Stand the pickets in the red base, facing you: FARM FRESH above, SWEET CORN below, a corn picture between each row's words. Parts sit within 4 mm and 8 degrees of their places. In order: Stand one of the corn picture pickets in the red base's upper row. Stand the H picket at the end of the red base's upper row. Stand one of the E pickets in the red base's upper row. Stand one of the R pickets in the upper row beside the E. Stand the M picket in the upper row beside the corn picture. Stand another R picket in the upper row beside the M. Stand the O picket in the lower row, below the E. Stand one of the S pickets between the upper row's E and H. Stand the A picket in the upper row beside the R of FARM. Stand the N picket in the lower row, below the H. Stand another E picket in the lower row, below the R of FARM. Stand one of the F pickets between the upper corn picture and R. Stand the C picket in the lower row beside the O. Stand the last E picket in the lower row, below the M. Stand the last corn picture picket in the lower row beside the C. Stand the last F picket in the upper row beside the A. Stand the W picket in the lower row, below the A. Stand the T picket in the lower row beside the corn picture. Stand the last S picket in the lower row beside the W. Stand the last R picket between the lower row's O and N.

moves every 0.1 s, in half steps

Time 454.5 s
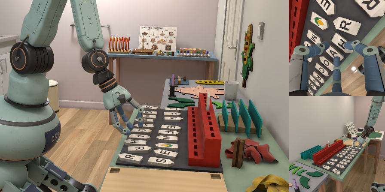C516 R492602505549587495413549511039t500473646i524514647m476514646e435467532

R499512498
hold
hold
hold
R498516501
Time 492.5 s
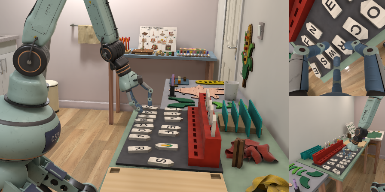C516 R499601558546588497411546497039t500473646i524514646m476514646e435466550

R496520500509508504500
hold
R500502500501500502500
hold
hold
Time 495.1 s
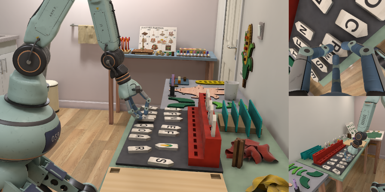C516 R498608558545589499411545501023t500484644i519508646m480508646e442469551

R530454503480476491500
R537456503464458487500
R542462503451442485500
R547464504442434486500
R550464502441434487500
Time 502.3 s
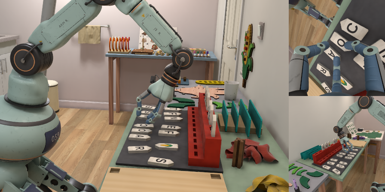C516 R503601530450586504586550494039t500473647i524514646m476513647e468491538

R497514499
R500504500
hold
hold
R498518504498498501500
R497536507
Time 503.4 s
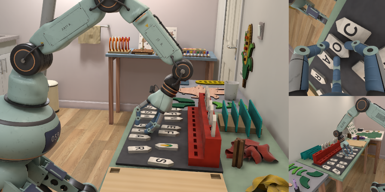C516 R502610530449586502586552495039t500473647i524514646m476513647e472496538

hold
hold
R502500499t500512500i491494501m510495500
R504498500
Rt500502499i498499500m502499499
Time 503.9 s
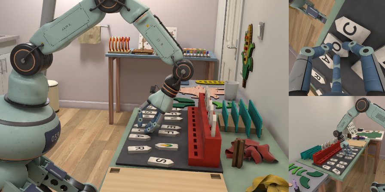C516 R503610530449586502586551495024t500482647i519510648m481510648e472496538

Rt500504498i493497497m507496497
Rt500505497i491496495m510495495
hold
hold
hold
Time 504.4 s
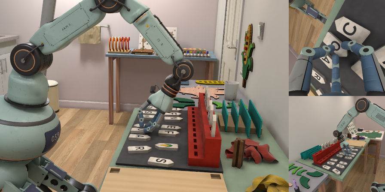C516 R503610530449586502586551495021t500487644i520508647m481507646e472496538

R499484498
R501468495500500496500
R515454482495500480500
R528448469490500460500
R540452457485502437500
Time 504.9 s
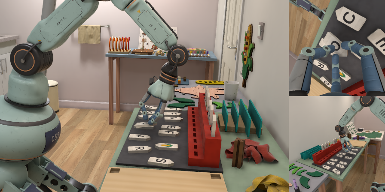C516 R508600525469595498595531492020t500487644i520508647m481507646e464486538

R549462450482502422500
R550468447481502418500
R547476453485500420500
R541490459489498427500
R537502464490498433500
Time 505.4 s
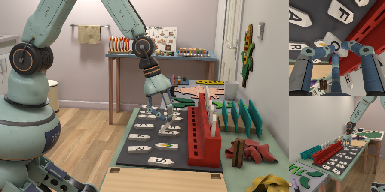C516 R521594513533593485593466491020t500487644i520508647m481507646e444471538

R529506471495498440500
R523506477498496445500
R527500475500494446500
R537498468502494445500
R543500470504494453500
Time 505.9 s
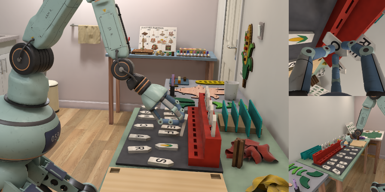C516 R532594504578561486561421494020t500487644i520508647m481506646e449475532

R543506474504494465500
R534510482503496477500
R524510490503498489500
R514508496
hold
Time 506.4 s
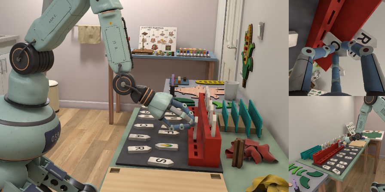C516 R539595501586549490549413494020t500487644i520508646m481506646e457483525

hold
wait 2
R501502497497500499500
R501506495495498499500
R501510495496496500500
R501512497
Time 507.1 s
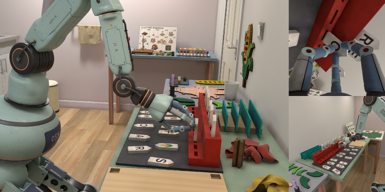C516 R539597500587549490549413497020t500487644i520508646m481506646e458485524

R500510500
R501510502
R501512502
R500512500
R500510500
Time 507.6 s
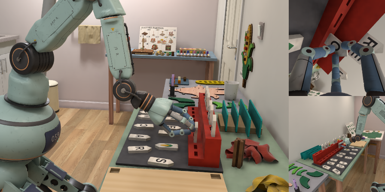C516 R539600500587549490549413497020t500487644i520508646m481506646e460487523

R500508500
hold
hold
hold
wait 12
R497500499t500499501i491499497m509499497
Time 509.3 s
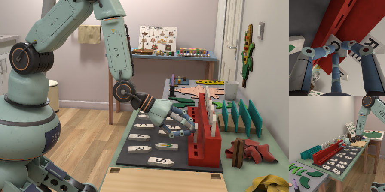C516 R539601500587549490549413497020t500487644i520508647m481507646e461488523

R497498499t500495501i495501498m504501498
R498498501t500489503i501504500m498505500
R496496500t500487502i504506500m495507500
R484490500i504505500m495506500
R471484499499502503500
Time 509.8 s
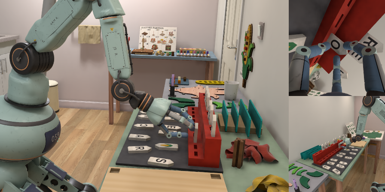C516 R538599500587549490549413497036t500474647i522513646m478513646e459486523

R460478487495510515500
R453474472492518530500
R462482464494520545500
R477490462496520556500
R488490468500518558500
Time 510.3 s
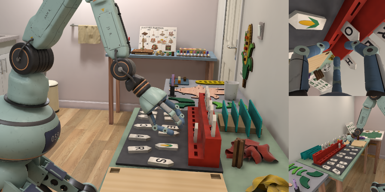C516 R527595493565572477573432492039t500472647i524514646m476514646e448475530

R489486474505516560500
R489486469510514559500
R488488465515512561500
R489496458520510560500
R487504452523510561500
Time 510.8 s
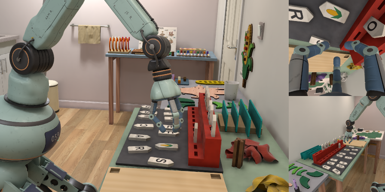C516 R523593484515597482596481478039t500472647i524514646m476514646e452479527

R490512448524508560500
R491516450528506558500
R489522455528506555500
R489526462524504551500
R492528472519504540500
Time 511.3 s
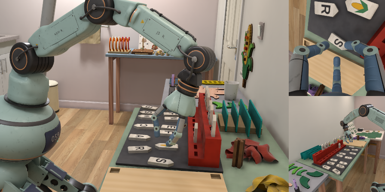C516 R518597473463593506589538476039t500472647i524514646m476514646e471509510

R494528483514504527500
R496526489508502516500
R497524495502500508500
R500514500
hold
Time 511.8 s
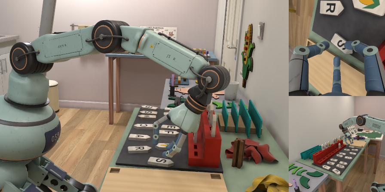C516 R517603470450586513583551477039t500472647i524514646m476514646e476526505

hold
hold
R502520499
R503538498501498502500
R502536499
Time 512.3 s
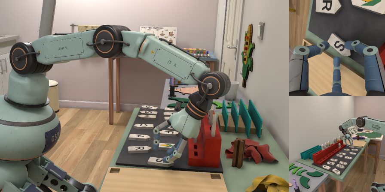C516 R518608470450585513583552478039t500472647i524514646m476514646e477529505

R500522500
R500512500
R502508499
hold
R500502500
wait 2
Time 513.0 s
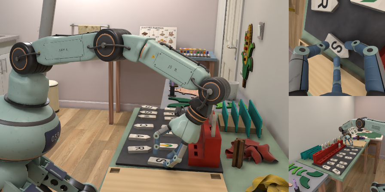C516 R518611470450585513583552478039t500472647i524514646m476514646e477532504

Rt500506500i495497500m504497500
R503498501t500512500i490494500m509494500
Rm510494500
R502500499t500505500i495497500m504498500
Rt500501499i497499498
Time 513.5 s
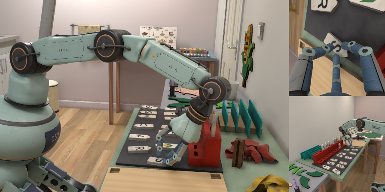C516 R518610470450585513583552478023t500483647i519509648m480509647e477533504

Rt500503498i492497496m507498496
Rt500504498i491496496m509497496
Ri491497496m509497496
Rt500502499
R500492500499500498500
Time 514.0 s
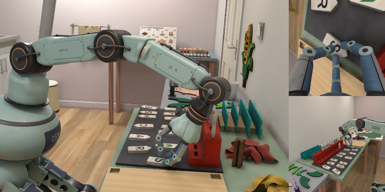C516 R518610470450586513583552478020t500487644i519507646m480508647e477533504

R499476503
R504456507502498487500
R513438513504496467500
R520428521506494443500
R527430526508492423500
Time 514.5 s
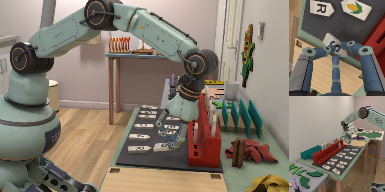C516 R522597474478597514596524483020t500488644i519507646m480508647e470509508

R531436528506492413500
R533442532502494410500
R533450532497496418500
R532458530494500427500
R532466525491502438500
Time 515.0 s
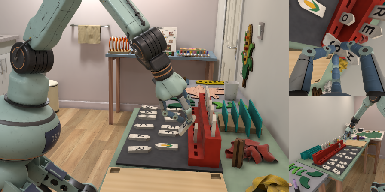C516 R533582482550586513587452487020t500488644i519507646m480508647e449479519

R528474520489504451500
R530480519489504458500
R529482518489504462500
R528484516488506465500
R529486513487508466500
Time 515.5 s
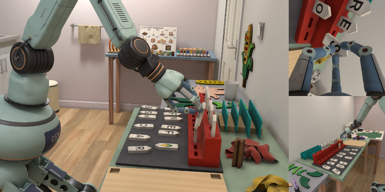C516 R542577486578563501563423490020t500488644i519507646m480508647e445475524

R528490511485510472500
R526496508486510476500
R524502504489508481500
R521506499494504490500
R514506501497502495500
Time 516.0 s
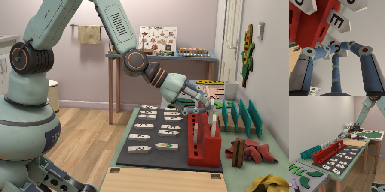C516 R548576487586549490549413494020t500488644i519507646m480508647e449477525

R507502500
hold
hold
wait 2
R500502500
R501506502502502499500
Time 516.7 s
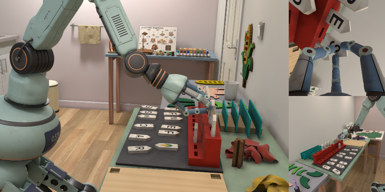C516 R549577487587549489548413494020t500488644i519507646m480508647e450478525

R503510501503504501500
R503512501503504501500
R503512501503504501500
R503512501
R503510501502502499500
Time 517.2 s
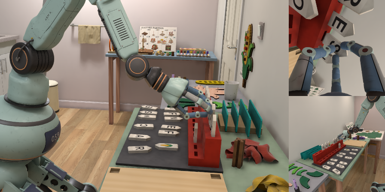C516 R550580487586549488548413491020t500488644i519507646m480508647e451479524

R503510501
R500512500
R500512500
R500512500
R500510500
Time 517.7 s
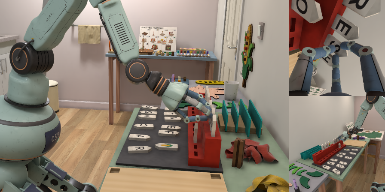C516 R550583487586549487548413490020t500488644i519507646m480508647e453481523

R500510500
R500508500
hold
hold
hold
R498500501t500499500
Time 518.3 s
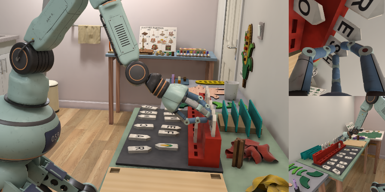C516 R550584487586549487548413490020t500488644i519507646m480508647e454482523

Rt500495501i495501498m505500498
R497498499t500489502i502505499m500504499
R496496500t500487502i505507500m497505500
R486492504m496505500
R474488507501498502500t500495501
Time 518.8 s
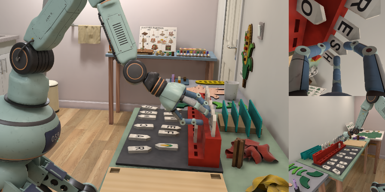C516 R547583488586549488548413490036t500474646i523513646m477513646e453481523

R458482511505494509500
R448482517510490517500t500499500
R444492524515488526500
R448504526515488533500
R452508524512488535500
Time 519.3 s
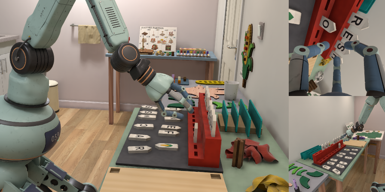C516 R533581494575566502566426487039t500473646i524514646m476514646e443473527

R456508524512490535500
R459510525511492533500
R458514527510492536500
R457516530509492539500
R457520530509492542500
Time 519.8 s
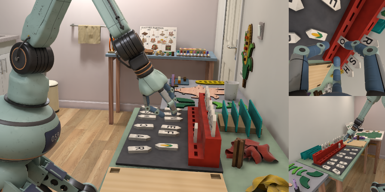C516 R521585502549586514587453487039t500473646i524514646m476514646e439470530

R457522530505492548500
R457526533505494555500
R456530536502496566500
R456532536496496575500
R460536534490498581500
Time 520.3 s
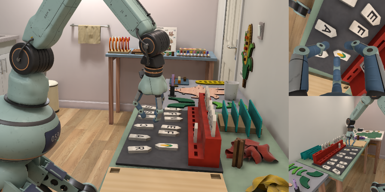C516 R507593512492598516599509491039t500473646i524514646m476514646e448475530

R467540531486500578500
R475540524486500567500
R484538519489500548500
R490530511495500526500
R494524506499500510500
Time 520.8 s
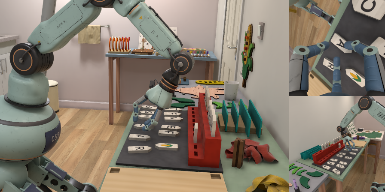C516 R500602516449586507585551488039t500473646i524514646m476514646e467492531

R497514502
hold
hold
hold
R502518499501498502500
R503532498
